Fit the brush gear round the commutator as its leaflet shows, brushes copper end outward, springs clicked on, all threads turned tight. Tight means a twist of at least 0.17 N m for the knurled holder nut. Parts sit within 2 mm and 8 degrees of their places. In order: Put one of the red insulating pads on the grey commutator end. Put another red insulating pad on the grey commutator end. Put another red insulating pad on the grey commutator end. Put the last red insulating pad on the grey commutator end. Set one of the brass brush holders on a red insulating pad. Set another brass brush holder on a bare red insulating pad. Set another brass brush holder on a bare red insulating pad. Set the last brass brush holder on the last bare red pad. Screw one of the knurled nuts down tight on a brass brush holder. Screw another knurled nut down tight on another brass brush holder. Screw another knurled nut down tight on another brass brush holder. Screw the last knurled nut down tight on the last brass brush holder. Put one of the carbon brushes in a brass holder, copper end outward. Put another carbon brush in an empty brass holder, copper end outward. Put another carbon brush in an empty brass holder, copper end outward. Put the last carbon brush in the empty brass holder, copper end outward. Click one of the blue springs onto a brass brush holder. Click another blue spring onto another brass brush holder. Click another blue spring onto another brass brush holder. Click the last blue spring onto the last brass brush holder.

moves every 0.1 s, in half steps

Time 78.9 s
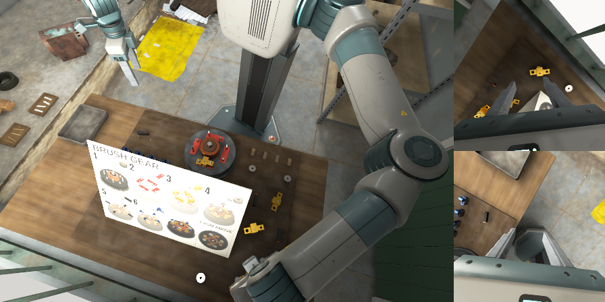C564 R419651398500600500491500600072e372576469 L520665237500600502416501445072e586590290

L464540451
L474526467
L484514483
L490504493
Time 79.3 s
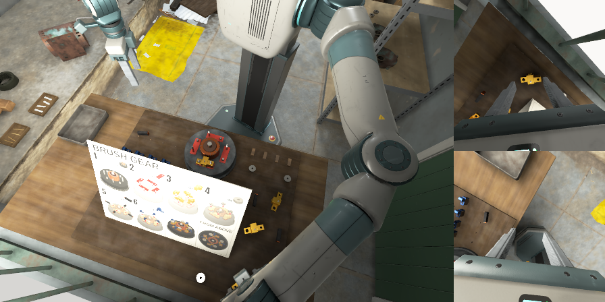C564 R419651398500600500491500600072e372576469 L515672230500600501416500445072e575593290

hold
hold
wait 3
L500496504
L500494504
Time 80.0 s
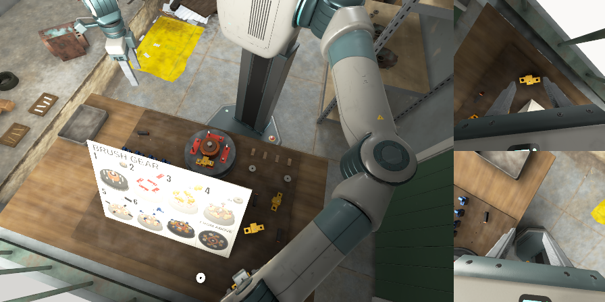C564 R419651399500600500491500600072e372576469 L514672230500600500416500446072e575593290

hold
hold
hold
L501514503
